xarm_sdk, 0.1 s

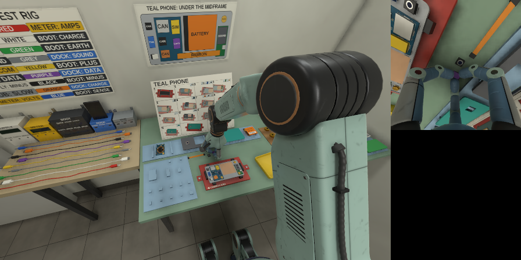R 446 -1 801, -1 0 -100, 100 3 -1, 12, tips 0 -13 132, 13 8 133, -13 5 133. Base. Head -14 46. Camera 62 190 1396, 68 -17 -72, -25 -97 0
arm.set_servo_cartesian([445.9, -1.1, 801.3, -179.7, -0.1, 91.6])
arm.set_gripper_position(72)
arm.move_thumb(0.0, -12.8, 132.2)
arm.move_index(12.8, 7.7, 133.1)
arm.move_middle(-13.4, 5.1, 132.9)
base.move(0.0, 0.0, 0.0)
head.move(-14.2, 45.7)

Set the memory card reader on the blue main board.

arm.set_servo_cartesian([443.0, -0.8, 817.5, -179.7, -0.1, 91.6])
arm.set_gripper_position(0)
arm.move_thumb(0.0, -7.3, 128.9)
arm.move_index(2.9, 1.5, 125.4)
arm.move_middle(-2.9, 1.5, 125.7)
